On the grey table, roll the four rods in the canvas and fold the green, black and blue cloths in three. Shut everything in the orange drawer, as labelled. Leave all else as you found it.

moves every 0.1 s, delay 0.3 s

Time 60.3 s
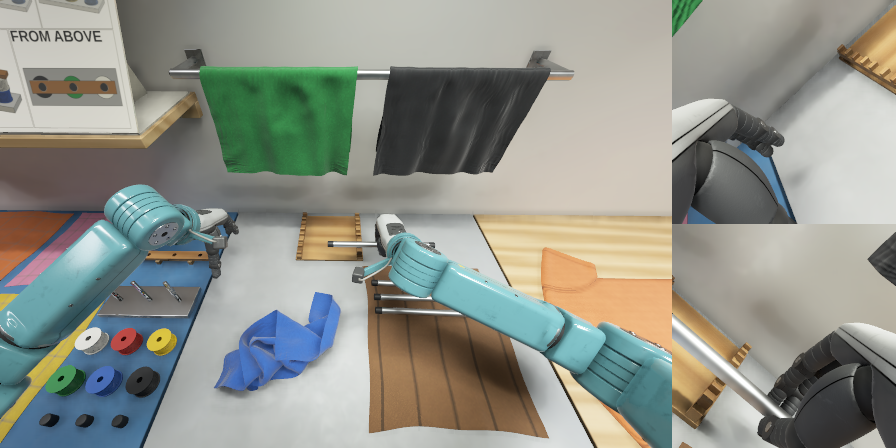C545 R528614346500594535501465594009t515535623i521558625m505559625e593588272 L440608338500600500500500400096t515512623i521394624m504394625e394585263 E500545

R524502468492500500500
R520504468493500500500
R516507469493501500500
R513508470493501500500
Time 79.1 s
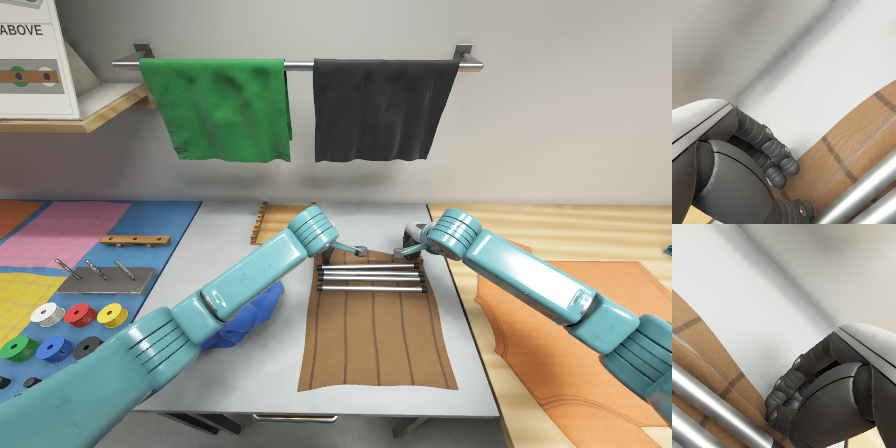C545 R546628349500600500501500600000t516546621i521555624m504554623e599583273 L495627351500600501499501400022t515471625i521433626m504435626e438591280 E500545

Lt500496500i500505500m500505500
Lt500495500i500506500m500505500
R500501501500500500500t500491505i499502502m499503503 L500501501500500500500t500494500i500507500m500505500
Rt500493505i499500502m499500503 Lt500493500m500505500
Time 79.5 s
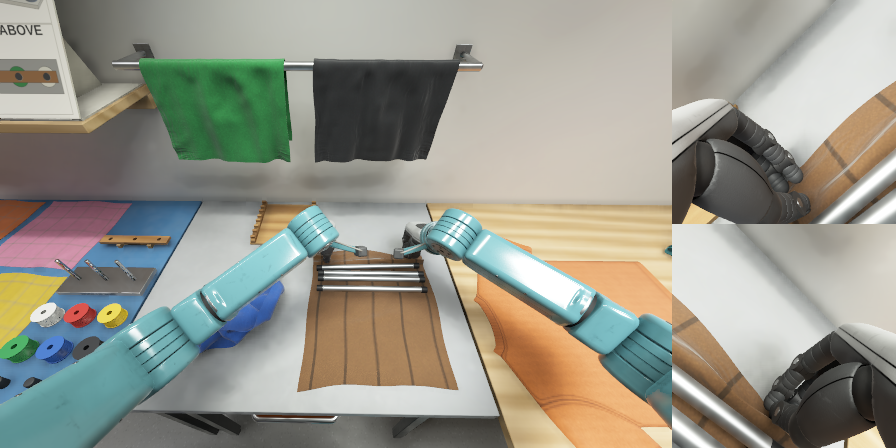C545 R546628349500600501501499600000t515550619i522553624m504551622e599583273 L495627351500600501499501400008t515465625i521442626m504443625e438591280 E500545

Rt500495504i499498501m499499502 Lt500493500i500507499m500505500
R501502500t500501501i499496500m500496500 L500501500t500494500m500505500
Rt501504500i499495499m500495500 Lt500494499i499503499m500501500
Ri500494499 L500501500t501488496i499507497m500505498
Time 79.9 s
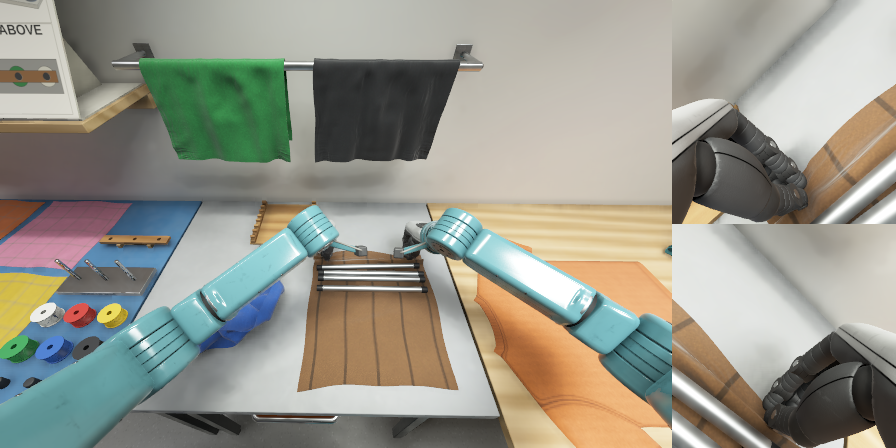C545 R546627350500600501501499600000t515543624i522553625m504552625e599583273 L495627351500600501499501400000t515460625i522449626m504448626e438591280 E500545

Rt502512495i499491496m501496498 Lt503472489i497516492m500510495
Rt503527488i498481492m501492495 Lt505460480i496524487m501514492
Rt505538478i496474486m501488492 Lt507457477i495525486m502514492
Li495523487
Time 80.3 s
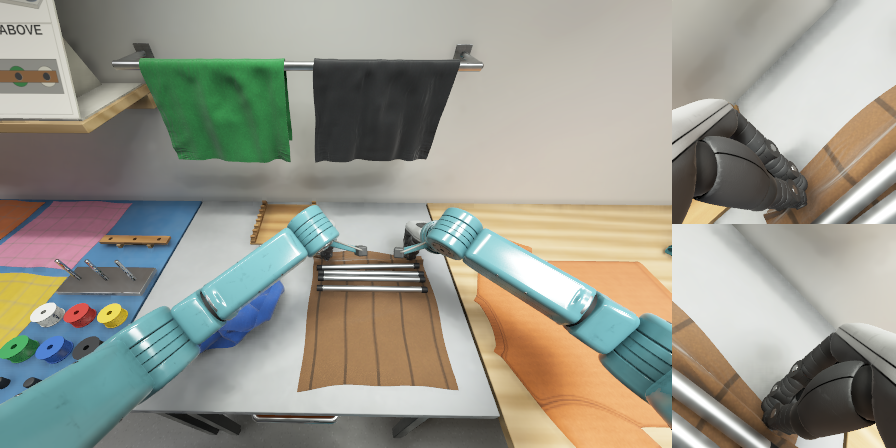C545 R546627350500600501501499600000t515543625i522552626m504549626e599583273 L495627351500600501499501400000t514458626i522452625m504451626e438591280 E500545

Lt507466480
Rt506534480 Lt507466480
hold
hold
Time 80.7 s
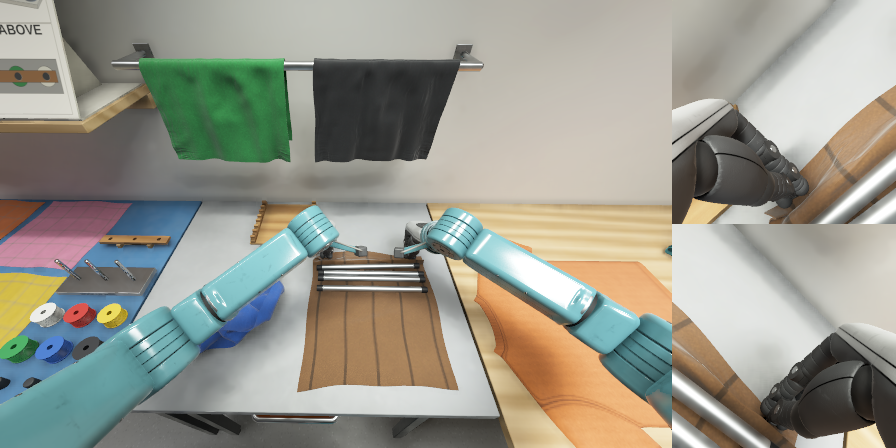C545 R546627349500600501501499600000t514548623i522550625m505548625e599583273 L495627351500600501499501400000t513450623i522454624m503453625e438591280 E500545

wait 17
R500500499 L500498500
R500497499 L500496500
R500495500499500500500 L500494500
R500495501t506532481 L500495500
R500495501t505521488i497486493m500495496 L500496501499500500500t505478489i497513493m501506496
R500495501t502499498i499500498m499507499 L500496501t503502498i499496500m500493500
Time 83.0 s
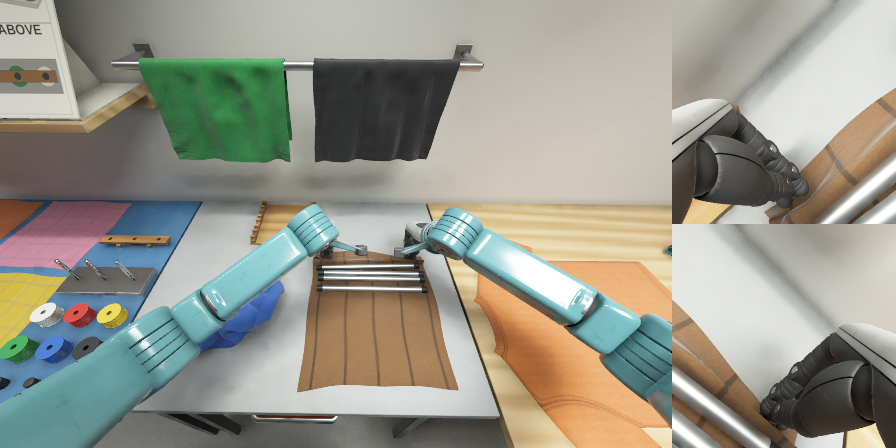C545 R546627349500600501501499600000t514548623i522549625m505548625e599583273 L495626350500600501499501400000t513450623i522455624m503453625e438591280 E500545

R500495501t501482501i498513500m500512500 L500496501t501519501i501487501m500485501
R500496502t500480502i497518502 L500496501i501482502m500484502
R500497502t501482503i499512501m500511502 L500496501t501522503m500488502
R500497502i499505500 L500497502m501494501
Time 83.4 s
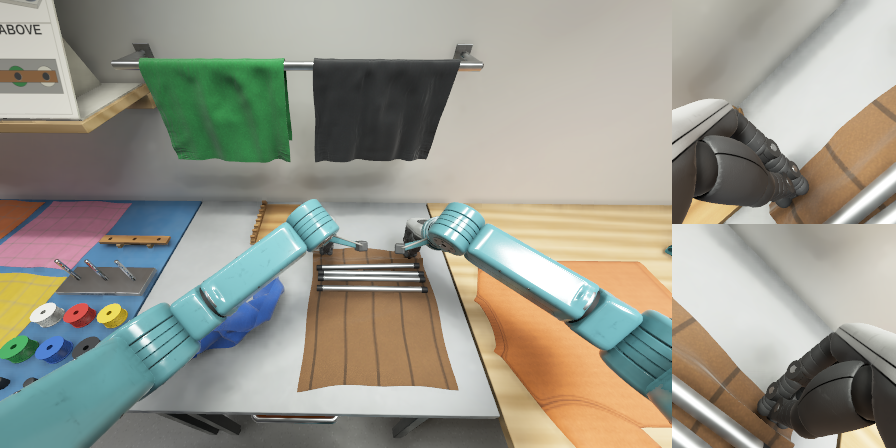C545 R546625349500600500501500600000t515549622i525548624m504550624e599582274 L495624351500600500499500400000t513449623i522454624m503451624e438590281 E500545

R500497501 L500497502i499497500
R500497501 L500496502t501501500m500499500
R500496502 L500496502
R500496502 L500497502m500500499
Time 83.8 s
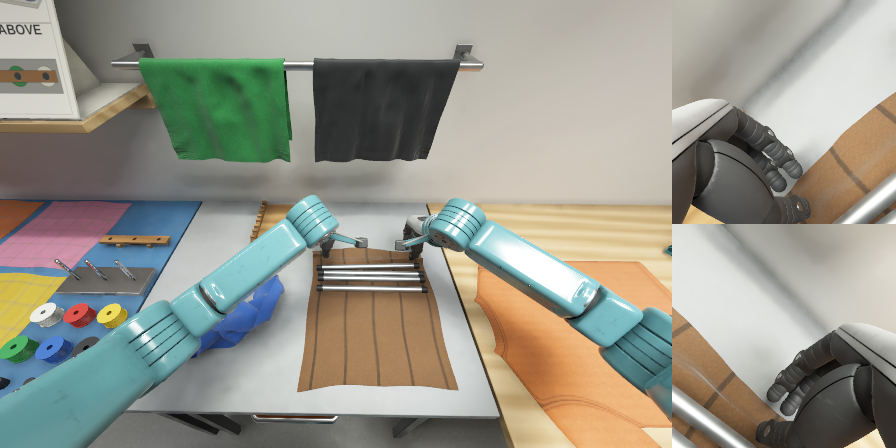C545 R546623350500600500501500600018t515530624i522564626m504563625e599581274 L495623351500600500499500400018t514470624i523436626m503436626e438589282 E500545

R500496502 L500497501
R500497502 L500497501i499500500
L500498501
hold
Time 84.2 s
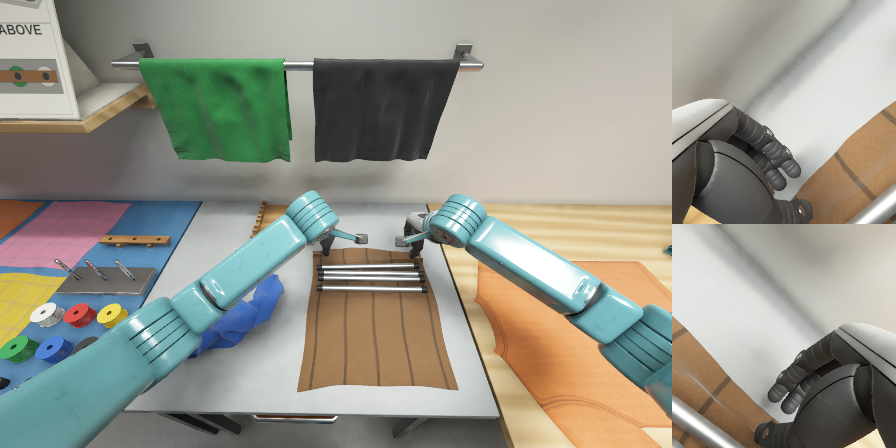C545 R547622351500600500501500600020t515529624i521564625m504564625e599581275 L495621352500600500499500400020t514471624i522436626m503436626e439589282 E500545

R500500500
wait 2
R500503500 L500504499
R500506500 L500507499
R499508500 L500509499
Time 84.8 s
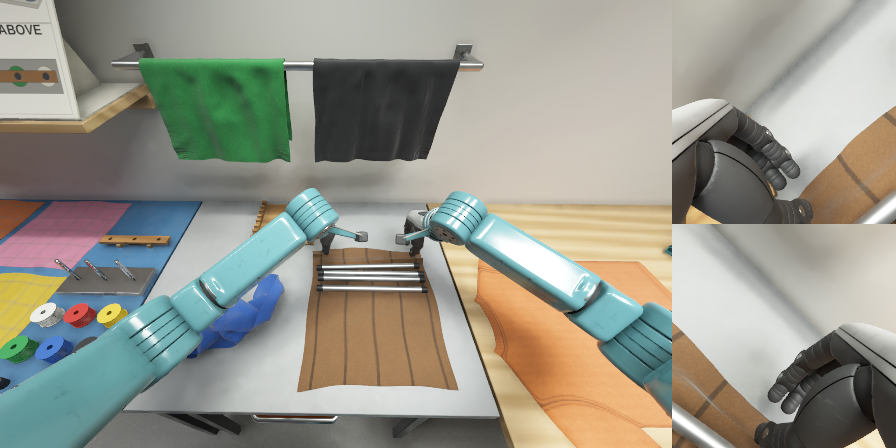C545 R547621351500600500501500600020t515529624i521564625m504564625e598580275 L495620353500600500499500400020t514471624i521436626m504436625e439588283 E500545

R499508501t500497500i500503500m500503500 L500508499t501503500i500497500m500497500
R499507501t500492500i500508500m500508500 L500508498t501509500i500491500m500491500
R500506500t500487500i500514500m500513500 L499508498t500514500i500486500m500486500
R500504498t500484500i500516500m500516500 L499505498t500516500i500484500m500484500
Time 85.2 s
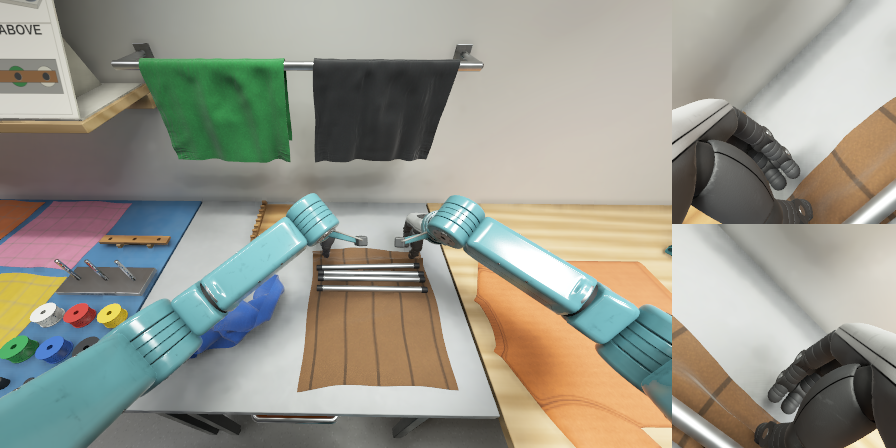C545 R546623351500600500501500600020t515529624i521564625m504564625e598581275 L495623352500600500499500400020t515471624i521436626m504436625e439589282 E500545

R500502497 L500502498
R500501497i500506500 L500500497
R500500496t500495500 L500500497
R500500496 L500500497
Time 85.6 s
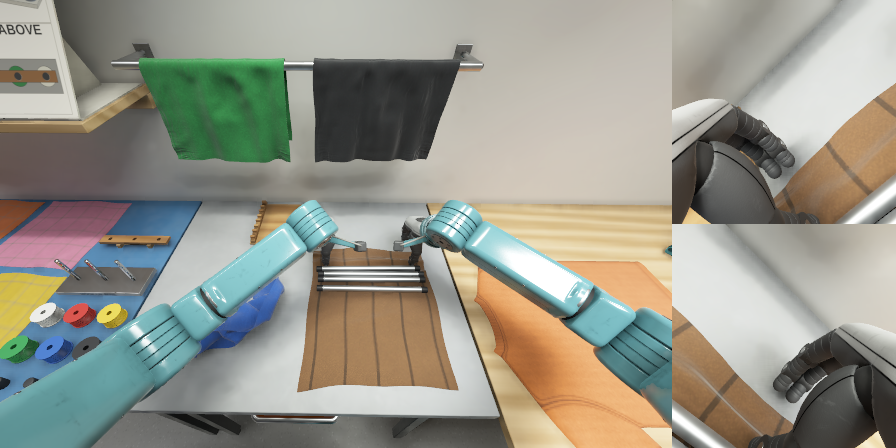C545 R546625351500600500501500600049t515515624i521579625m504580626e598582274 L495626351500600500499500400051t515485624i521420626m504420625e438590281 E500545

R500500497 L500500497
R500500497 L500500498
R500500496 L500500498
R500500496t501499500 L500500497
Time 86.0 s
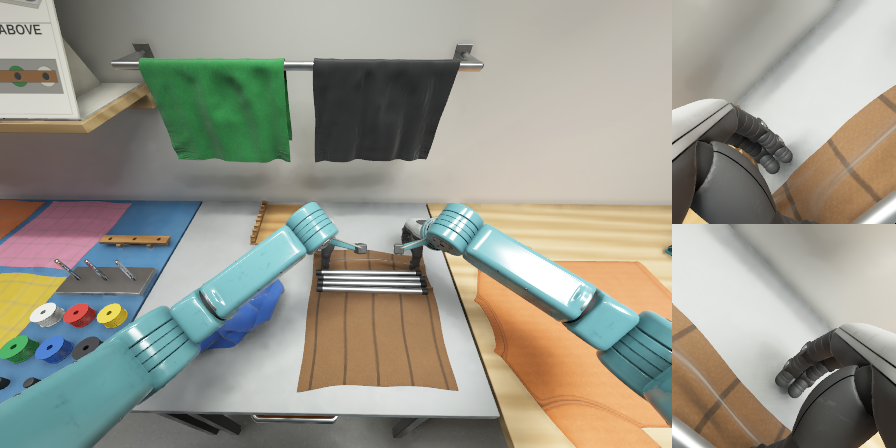C545 R546626350500600500501500600058t515510624i521583625m504583626e598582274 L495626350500600500499500400058t515489624i521417626m504416625e438591280 E500545

R500500497 L500500497
R500501497 L500501497
R501501496 L500501497
R501500496
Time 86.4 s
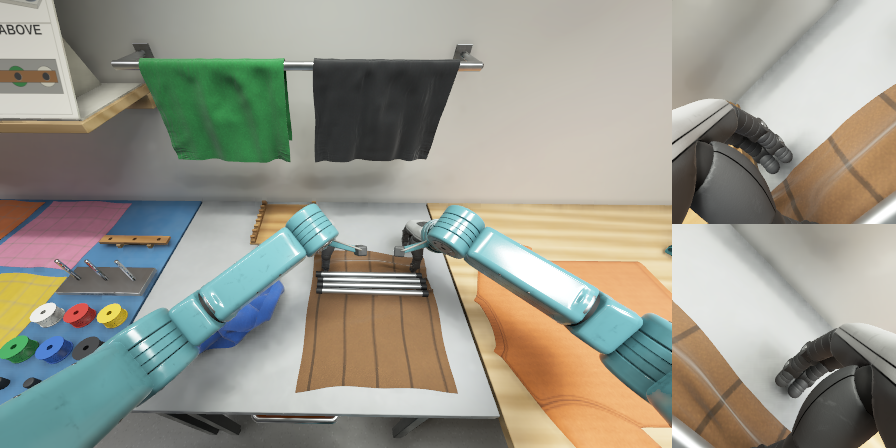C545 R546626348500600500501500600058t515510624i521583625m504583626e599583273 L495626349500600500499500400058t515490624i521417626m504416625e437592280 E500545

R500500496 L500500498
R499500497t499500500 L500500497
R499500497 L500500497
R500500496 L500500497
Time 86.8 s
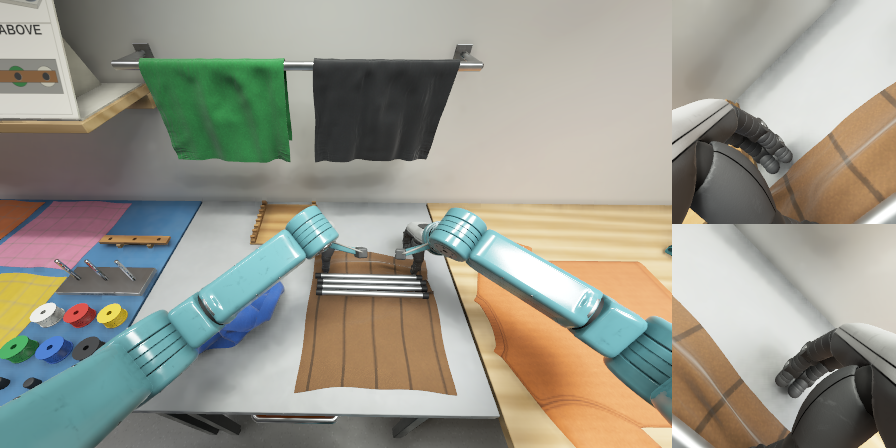C545 R546626347500600500501500600059t516510624i521583625m504583626e600583272 L495626348500600500499500400058t515490624i521417626m504416625e437592279 E500545

R500500496 L500500497
R500500497 L500500497
R500500497 L500500498
R500501497 L500500498
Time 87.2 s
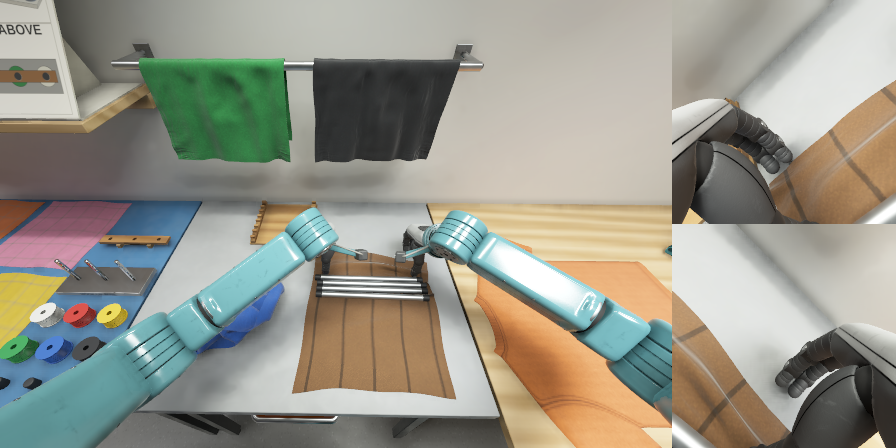C545 R546626345500600500501500600058t515510624i521583625m504583626e600583271 L495626347500600500499500400058t515489624i521417626m504416625e437593279 E500545

R501501497 L500500497
hold
R500500499
hold
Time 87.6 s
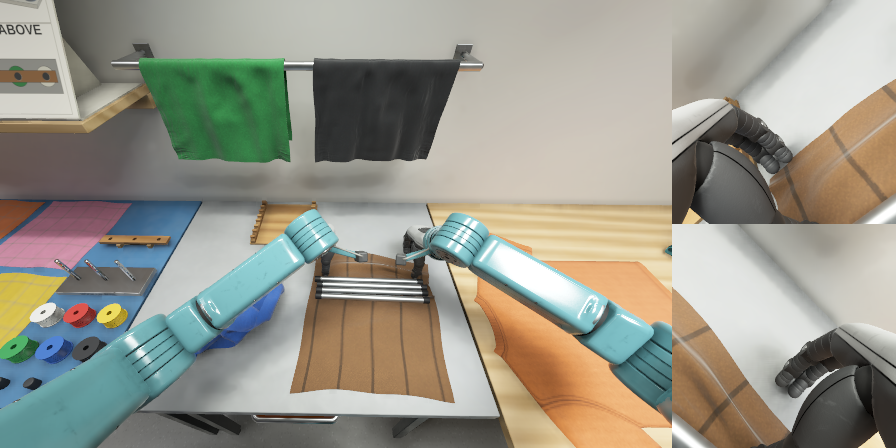C545 R546626344500600500501500600058t515510624i521583625m504583626e601583271 L495626346500600500499500400058t515490624i521417626m504416625e436593278 E500545

hold
R500501500 L500501501
R500503502 L500503502
R500504502 L500505502
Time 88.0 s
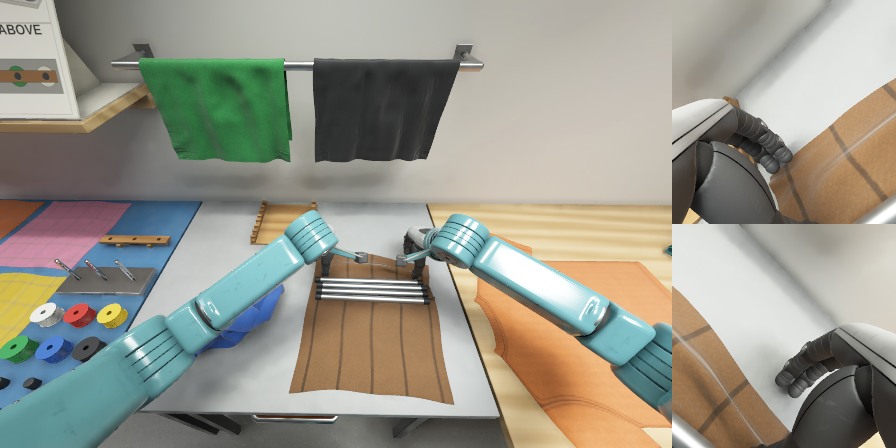C545 R546626343500600500501500600058t515510624i521583625m504583626e601584270 L495626345500600500499500400058t515489624i521417626m504416625e436593278 E500545

R500504501 L500505501
R500504500 L501504500
R500504500 L500505500
R500505500t500501500 L500505500
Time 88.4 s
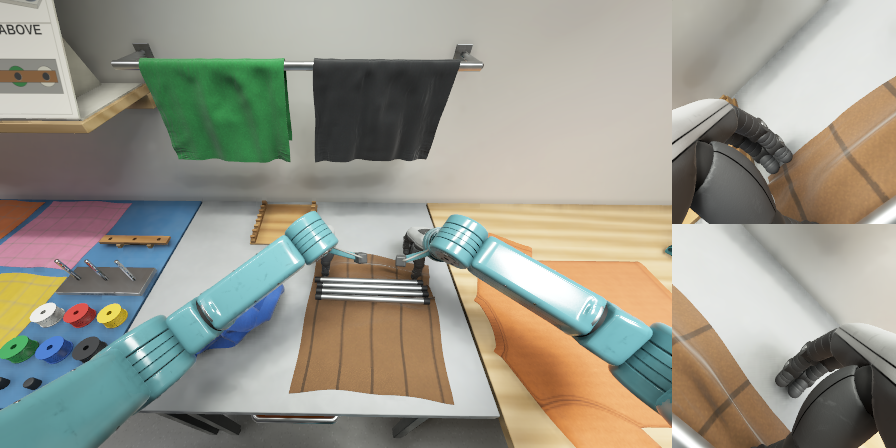C545 R546627344500600500501500600058t515510624i521583625m504583626e601584270 L495627346500600500499500400058t515490624i521417626m504417625e436593278 E500545

R500506500 Lm501499501
L500506499
Rt501501500
R500505499
Lt500500501
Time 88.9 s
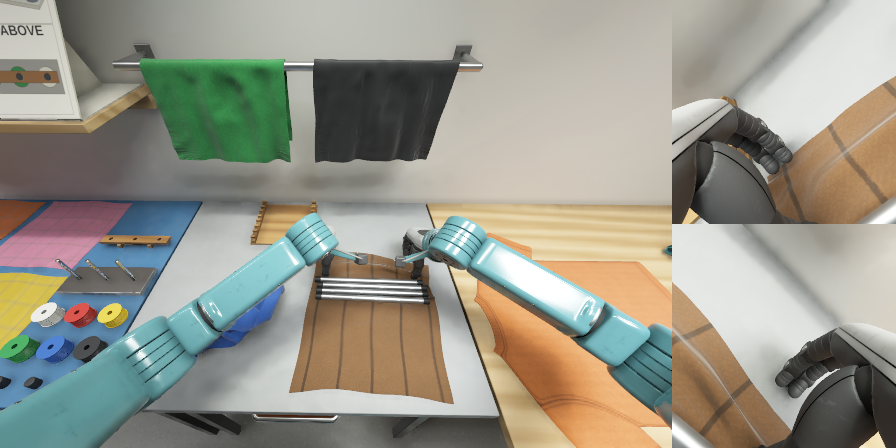C545 R546628345500600500501500600058t515510624i521583625m504583625e600584271 L495628347500600501499501400058t515490624i521417626m504417625e437594278 E500545

Li501500499
Rt501501500
L499506500
Rt501502500m501501500 Lt501501500
Li499500501m500499501
L499506499i499502501m500500501
Rt502502500 L499505498t501494499i499506500m500502500
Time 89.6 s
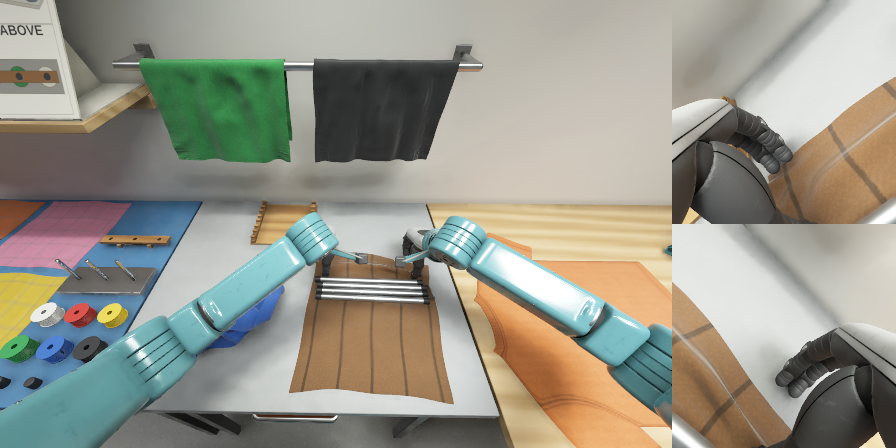C545 R546628344500600500501500600058t515510624i521583625m504583625e600584271 L495627346500600500499500400058t515490625i522417625m504417625e437593278 E500545

L499505497t501488499i500510499m500504499
L499505497t501484498i500511499m500507499
Rt502502501m499500501 L499505497t501485498i500510499m500508499
L499505498t501487498i500508499m500507500
L499504498t501490499i500507499m500507500
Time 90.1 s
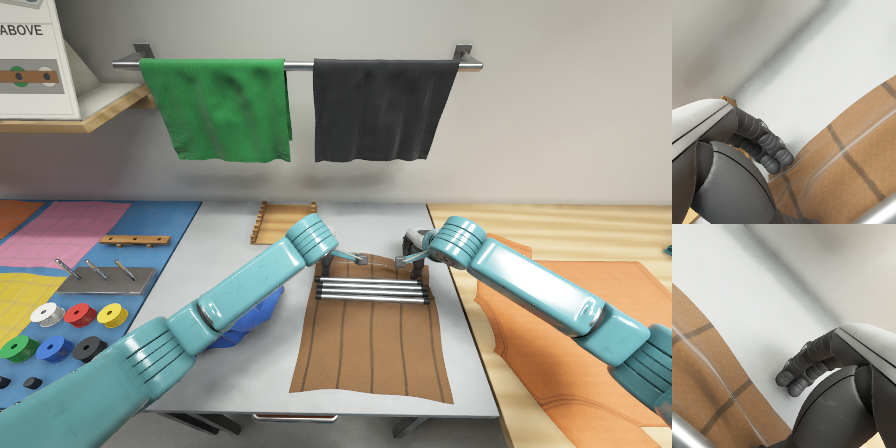C545 R546628344500600500501500600058t515510624i521583625m505584625e601584271 L495627346500600500499500400051t515486624i521422625m504418625e437594278 E500545

L500504498t500497500i500504500
L500505498m500503501
R501505500 L499505497t500502501m500502501
Rt502501500 L499505497t500503501
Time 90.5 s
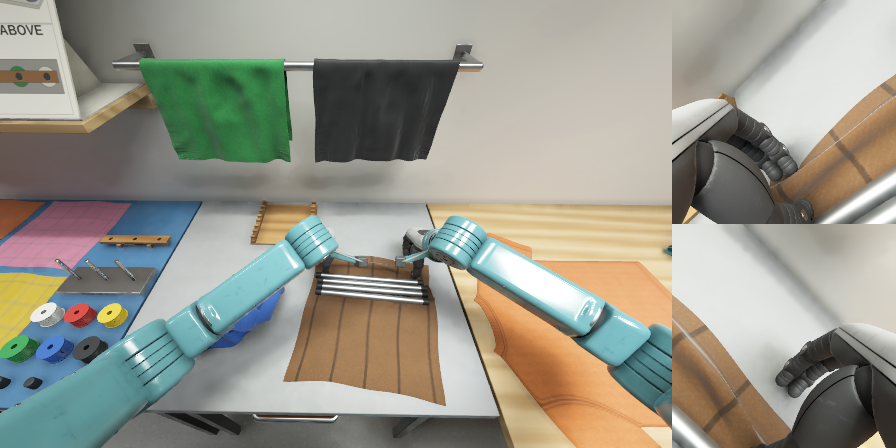C545 R546627344500600500501500600058t515510625i521583625m504583626e601584271 L495628345500600500499500400025t516471622i521433624m504428624e436594277 E500545

Rm500501500 L499505497t499505501i500498501m500499501
L500505497t499507502i500496501
L500505496t499508502i500495501m500499502
Lt500504501i500498500m500498501
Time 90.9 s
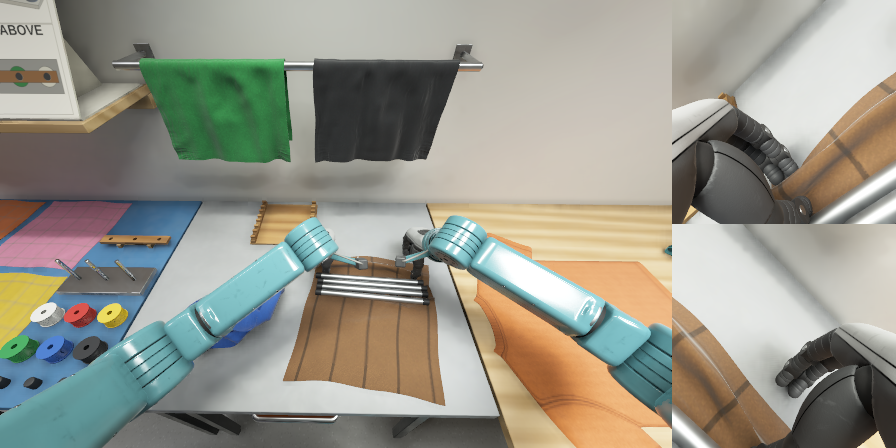C545 R546627344500600500501500600058t515510625i521583625m504583626e601584271 L495628344501600501499501400021t516469623i521435624m504432624e436595277 E500545

R500505500500500500500 L499506497t500496499i500504499m500501500
L499506496t501490498i500509498m500503499
Rt502502500 L499505496t501487497i500510498m500504499
L499505497
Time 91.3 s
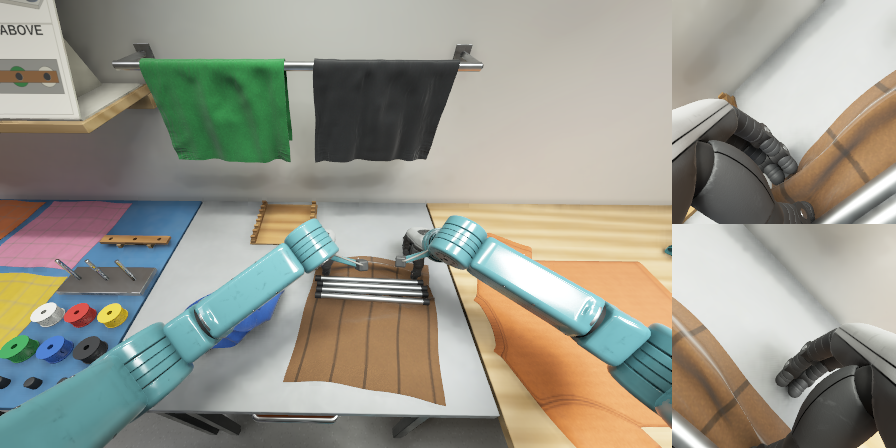C545 R546627344500600500501500600058t515510625i521583625m504583625e601584271 L495627343501600501499501400028t515473624i521431625m504430625e436595276 E500545

Lt501493498i500505499m500502500
L499504497m500502501
L499505497t500497500i500503500m500502501
L499505497t500497500m500502501
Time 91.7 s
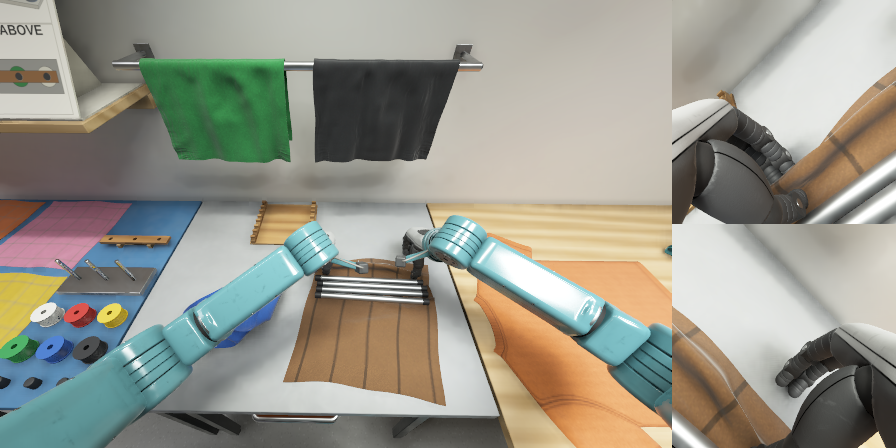C545 R546627344500600500501500600058t515510625i521583625m504583625e601584271 L495628342500600500499500400009t516462621i521441623m505434623e435596276 E500545

Rt502502499 L499505497i500503500
L499506497t500496499i500504499m500502501
L499506497t500496499i500505499
L499506497499500501500t500495499m500502501
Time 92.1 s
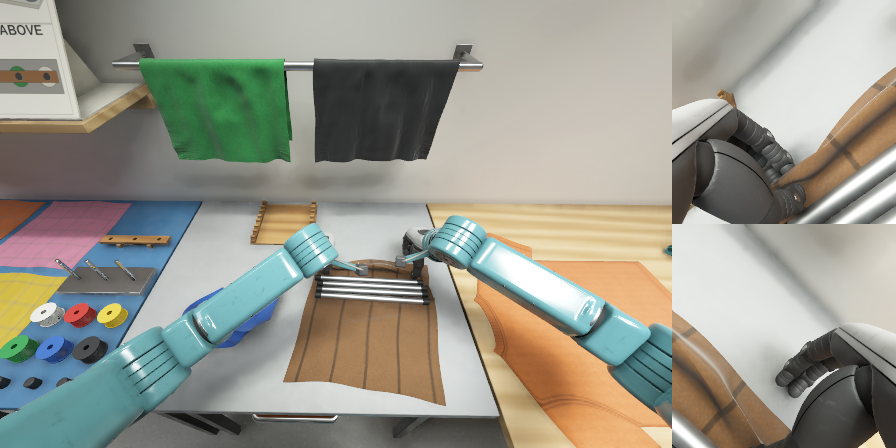C545 R546628344500600500501500600058t515510624i521583625m504583625e601584271 L495628341501600501499501400003t516459621i521443623m505438623e435596275 E500545

Li500506499
Rt501500501 L499506498t500494498m500502500
Li499507498
L500506498t500493498m500502500
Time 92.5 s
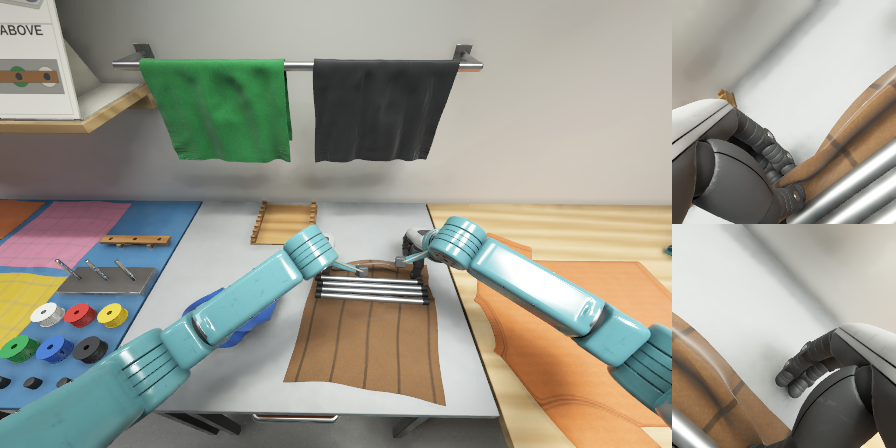C545 R546628344500600501501499600057t516511623i521583625m504583625e601584270 L495628340500600501499501400001t516458621i521443624m505440623e435596275 E500545

Rm500502500
L499505499
Rt500499501 Lt501492497i500508497
Lm500502499
hold
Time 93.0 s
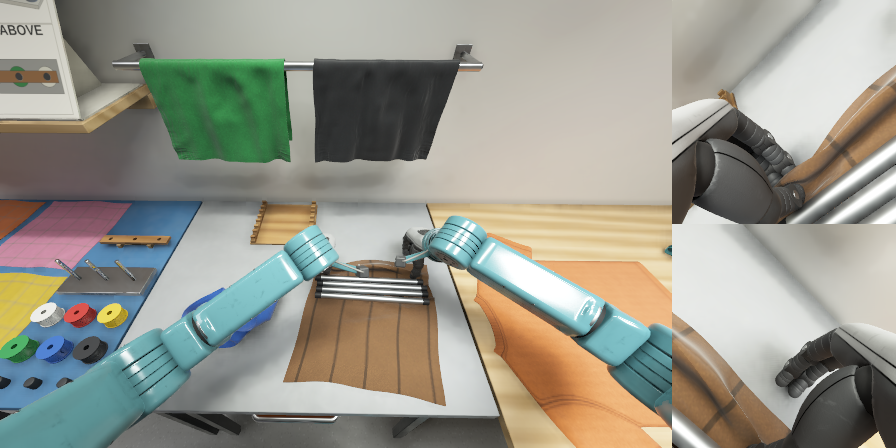C545 R546628344500600500501500600057t516511624i521583625m504584625e601584271 L495628340500600501499501400000t516458622i520443624m505442624e435596275 E500545

R501505499m500499500
Rt500499500i500499500m500500501 Lm500501500
R501505501t500504499i500497500m500498500
R501505502t499501499i500498500m500498500
R501505503t499504500i500496500m500495500
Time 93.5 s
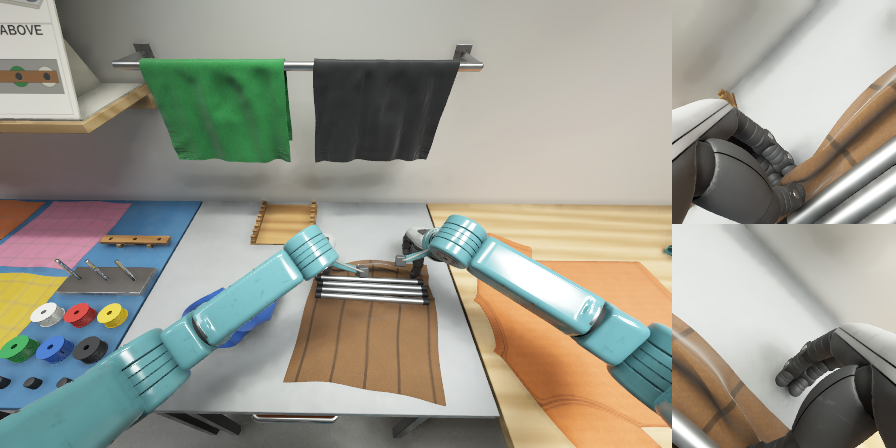C545 R546627344500600500501500600057t516511625i521583625m504585625e600584271 L495628340500600501499501400000t516458622i521443624m505443623e435596275 E500545

R501504503t500505500i500495500m500495500
R501504503m500495500
R500504503i500495500m500495500
R500504503t500505500i500496500m500495500
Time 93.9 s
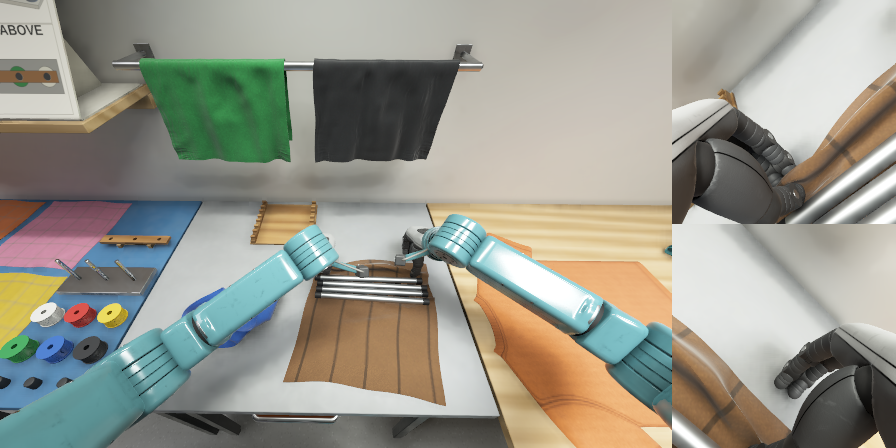C545 R546628345500600500501500600053t515512624i521579625m504581625e600584271 L495628340500600501499501400000t516457622i521443624m505443624e435596275 E500545

R500504503i500495500m500495500
R500504503t500505500i500496500m500495500
R501505503t500510500i500495500m500495500
R501504503t501502500i500499500m500499500
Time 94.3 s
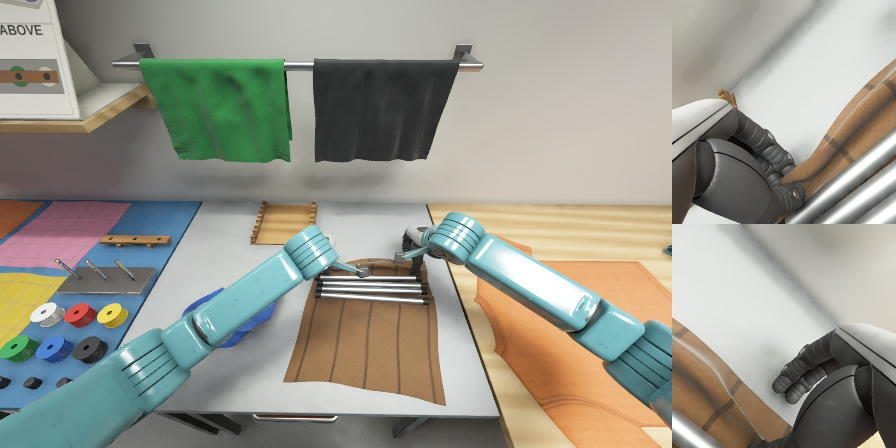C545 R546627347500600500501500600045t515514624i521574625m504575625e600584272 L495628340500600501499501400000t516458622i521443624m505443624e435596275 E500545

R501504503t501508499i500495499m500498499
R500505503t502514498i500491498m500496499
R500504503t502518497i500490498m500494499
R500504503i500492498
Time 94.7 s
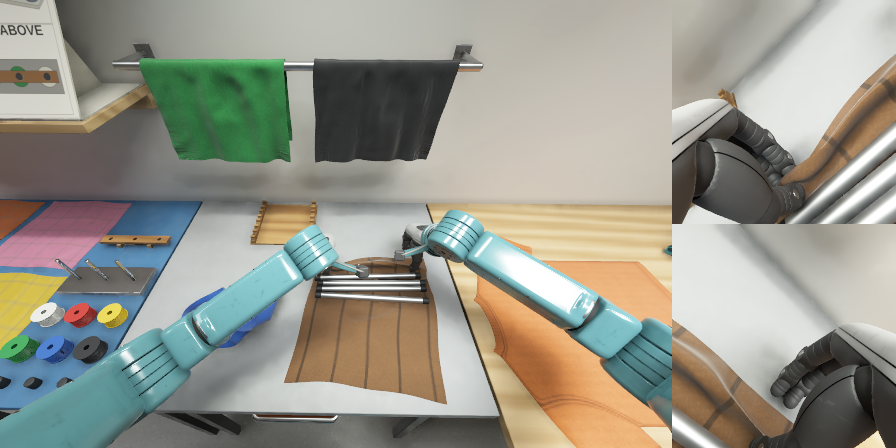C545 R546627348500600500501500600038t514517625i521570625m504570625e599584272 L495628340500600501499501400000t516457622i521443624m505443624e435596275 E500545

R501503504t501509498i500495499m500496499
R501503504t500507499i500495500m500496500
R500503503i500496500m500496500
R500503503t500505499i500496499m500496500
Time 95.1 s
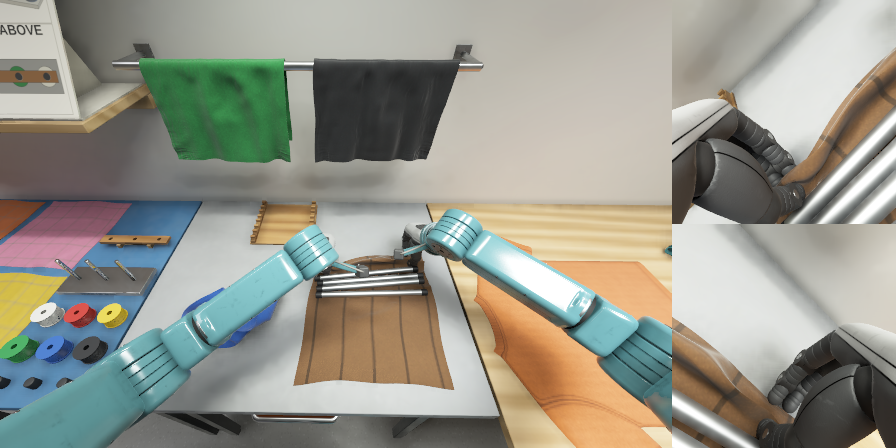C545 R546628349500600500501500600014t516533622i521560623m504564624e598584273 L495628340500600501499501400000t516458622i521443624m505443624e435596275 E500545

R500504503t500505499i500496499m500496500
R500504503t500505499i500496500m500496500
R500504502
Rt500505499i499496499m500497500
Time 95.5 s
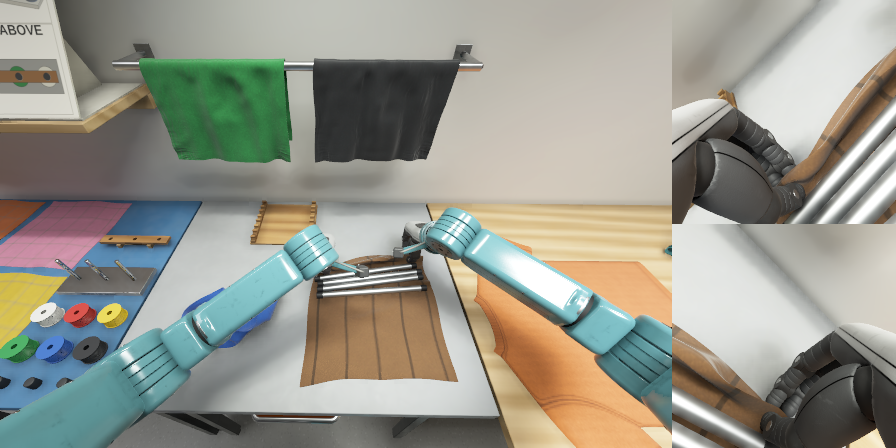C545 R546628350500600500501500600004t516538621i521555622m504559623e598584273 L495628340500600501499501400000t516457622i521443624m505443624e435596275 E500545

R500505501t500507499i499496499m500497500
Rt500507498i500495499
R501505500t501507498m500498500
Rt501508497i500494498m500497499
Ri499494498
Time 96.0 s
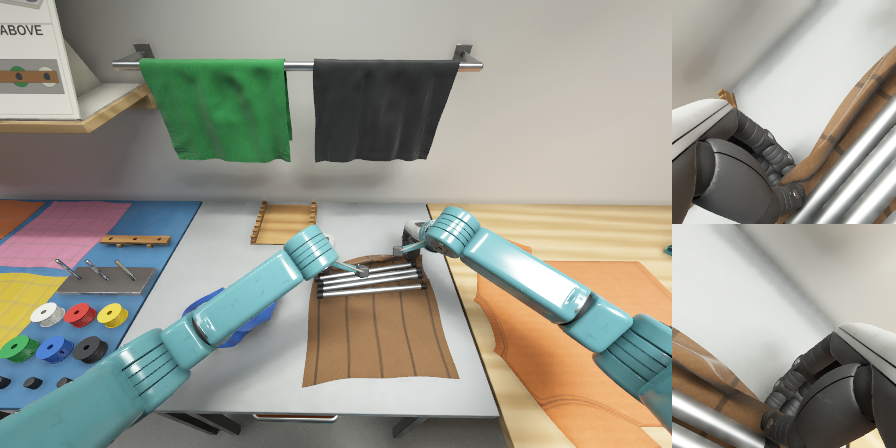C545 R546628351500600500501500600000t516539622i520553623m504555623e597584274 L495628340500600501499501400000t516457622i521443624m505443624e435596275 E500545

hold
Rt500509498i499493498
hold
Rt501510497m500498500
R501505499i500492497 L499505499
R501503499501500500500t501510496m500497500 L499503499500500501500
R501501498502500500500t501511496 L499501499501500501500
R501499498502501500500 L499499499502499501500
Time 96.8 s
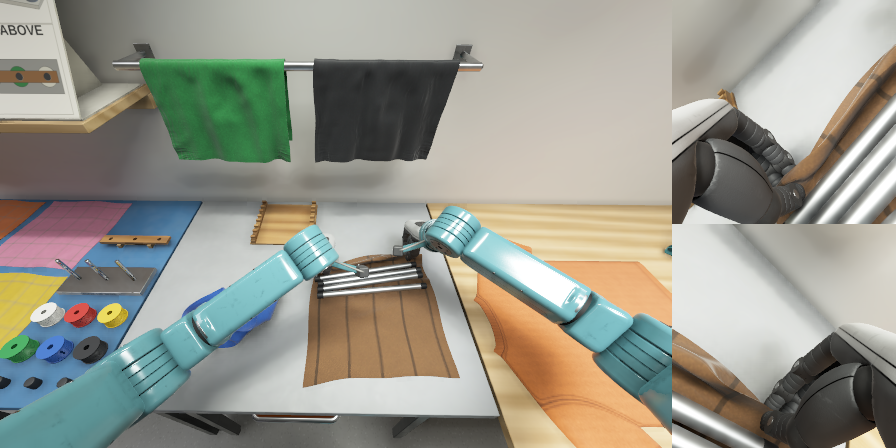C545 R546628351500600501501499600000t516539623i520552624m504552623e597584274 L495628340500600501499501400000t516457622i521443624m505443624e435596275 E500545

R501497498503501500500 L499497499503499500500
R501496497503500500500i499491497 L499497499503500500500
R501497496503500499500 L499497499503500500500
R500498495504500500500m500498499 L500498499503500500500
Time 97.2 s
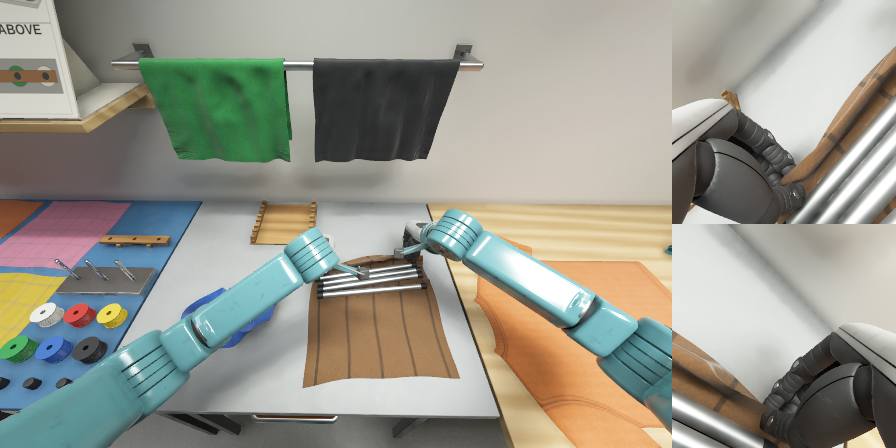C545 R546627350500600503501497600000t516539623i521552624m504550624e598584272 L495627339500600503500503400000t516457622i521443624m505443624e435596274 E500545

R500499495504500500500t501512496 L500499499504500500500
R500498495503500500500 L500499499504500500500
R500498494503500500500 L500498499504500500500
R500499494503500500500i500491496 L500498499503500500500
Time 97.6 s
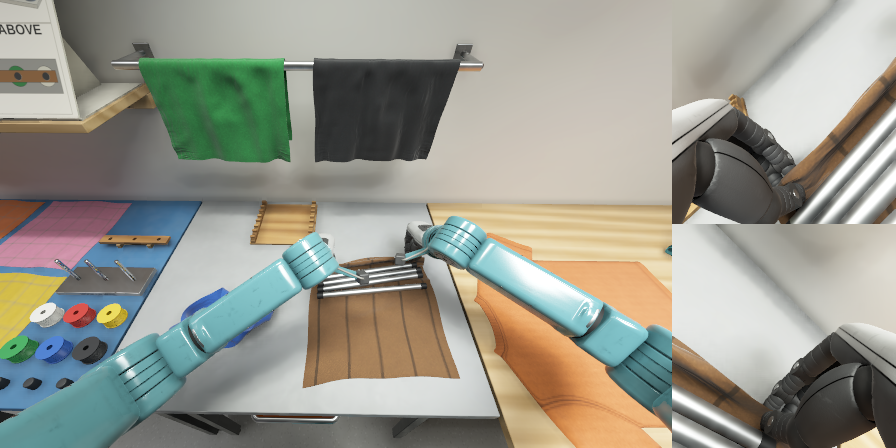C545 R547626348500600509501491600000t516539623i520551625m504550624e600585270 L494626339500600508499508400000t516457622i521443624m505443624e433597273 E500545

R500499495504500500500 L500499499503500500500
R500499495504500500500 L500499499504500500500
R500498494503500500500 L500499498504500500500
R500498494503500500500 L500499499503500500500
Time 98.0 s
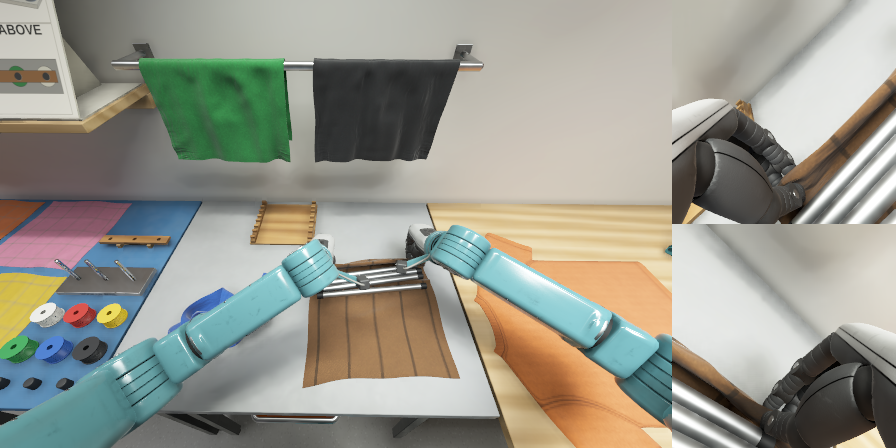C545 R547625346500599514501486599000t516539623i521552625m504550624e602585268 L494625339500599514500514401000t516457622i521443624m505443624e432598272 E500545

R500499495503500500500 L500499499503500500500
hold
hold
hold
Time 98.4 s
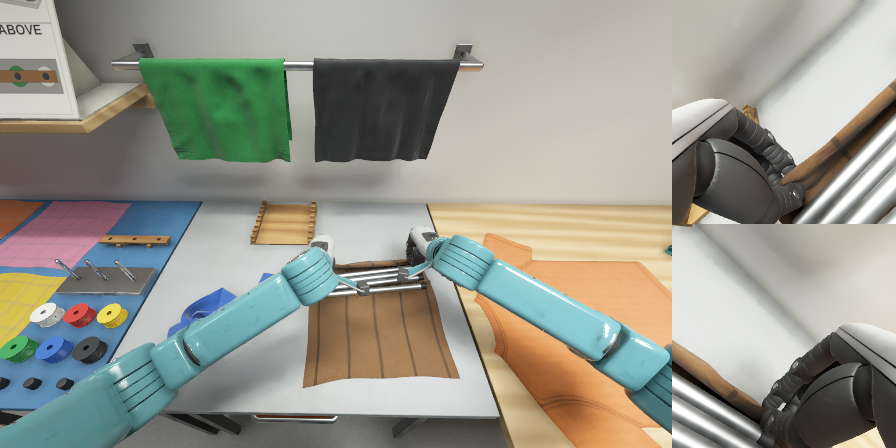C545 R547624344500598519501481598000t516540623i521552625m504550624e604586265 L494625339500598519500519402000t516457622i521443624m505443624e432599271 E500545

hold
R500499498503500500500 L500498499503501500500
R499497496506500500500 L500496497506501500500
R499497495507500500500 L500496496507500500500
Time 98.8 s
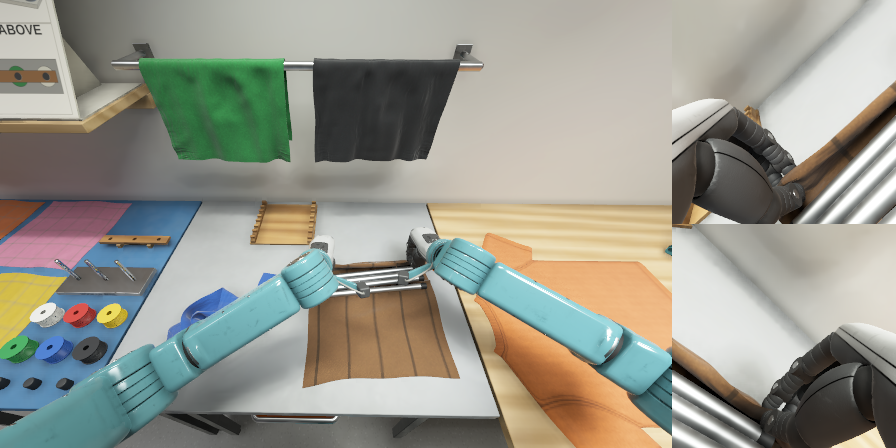C545 R547624344500598520501480598000t516540623i521552625m504550624e604587264 L494625339500598520500520402000t516457622i521443624m505443624e431599270 E500545

R500497494507500499500 L500497496507500500500
R500498494507500499500 L501498496506501500500
R500499494507500500500 L501498496506501500500i499509497
R499499494506500500500 L500499496506500500500
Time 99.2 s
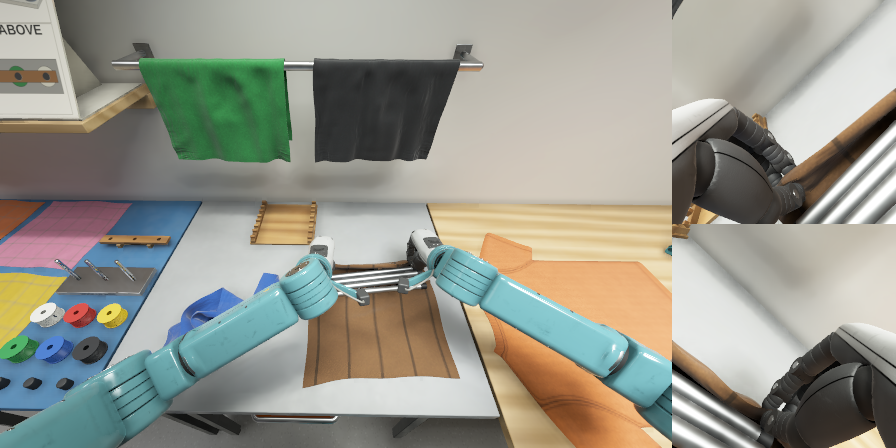C545 R546623343500596528501472596000t516540623i521551625m504550624e605588262 L494623338500596528499528404000t516457622i521443624m505443624e430600269 E500545

R500499494506500500500 L500500495506500500500
R500500493506500500500 L500500495506500500500
R500500493506500500500 L500500496506500500500
R500500494506500500500 L500500496506500499500
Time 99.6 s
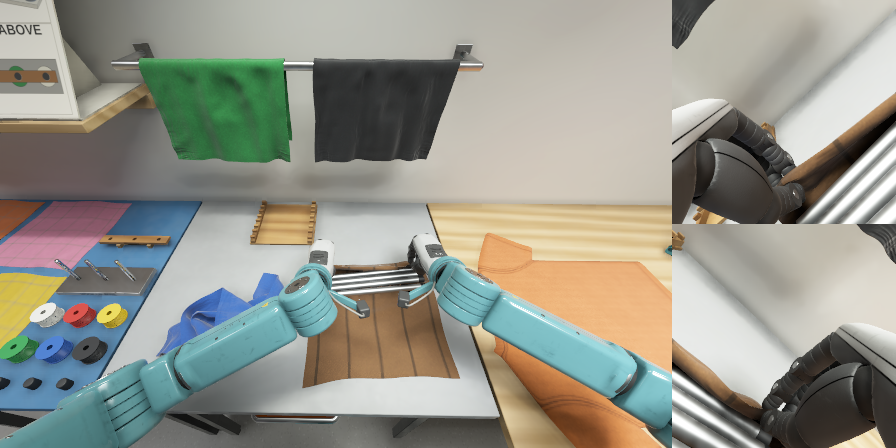C545 R546622340501593537501463593000t516540623i522551625m504550624e606589258 L495622336500593537498537407000t516457622i520443625m505443624e428601266 E500545

R500500494506500500500e504500493 L500500495506500500500e495501496
R500500493506500500500e503500493 L500500495506500500500
R500500493505500500500 L500500496506500500500
R500500494505500500500 L500500496505500500500
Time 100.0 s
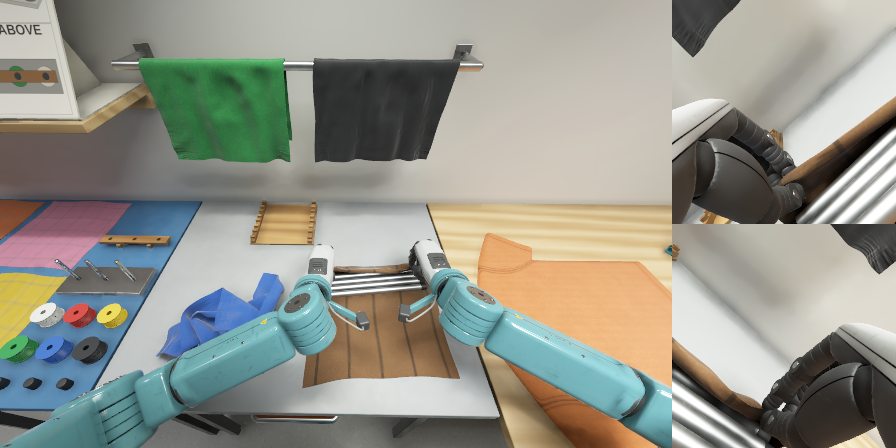C545 R546622338501589545501455589000t516540623i522551625m504550624e607591253 L495622335501589545498545411000t516457622i520443625m505443624e427603263 E500545

R500499495506500500500 L500500496505500500500
R500500496 L500500497
hold
hold
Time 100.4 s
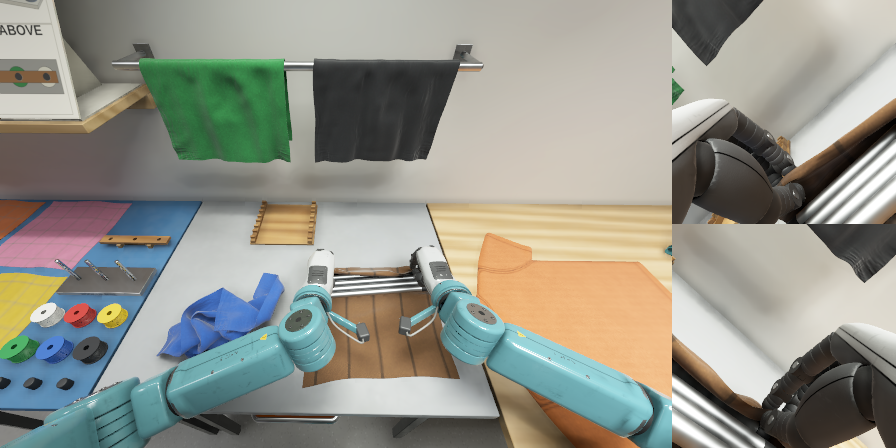C545 R546621335501585553501447585000t516540623i522551625m504550624e608591250 L495622333501585552498552415000t516457622i520443625m505443624e425604261 E500545

hold
R500501498502500500500 L500500498502500500500
R500501496503500500500 L500500495503500500500
R500501495503500500500 L500501493504500500500
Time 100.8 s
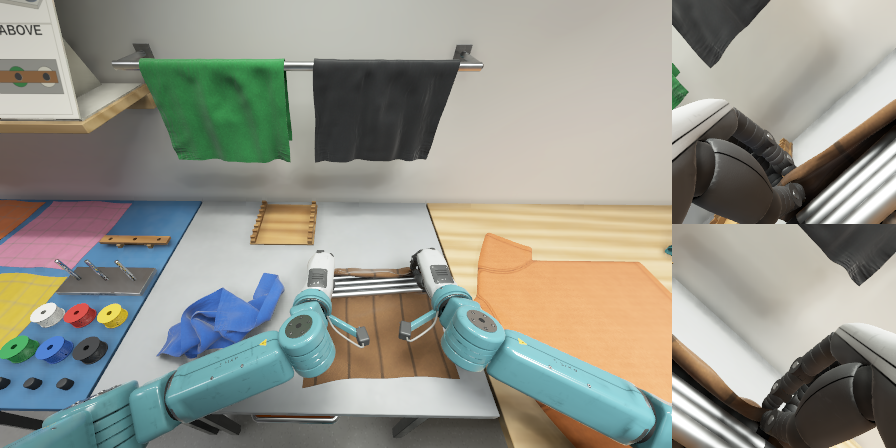C545 R546621335501584554501446584000t516540623i522551625m504550624e608592249 L495622333501584554498554416000t516457622i520443625m505443624e425604260 E500545

R500501495503500500500 L499501494504500500500
R500502495504500500500 L499501494504500500500
R500501495504500500500 L500501494504499500500
R500501495503500500500 L500502494503499500500
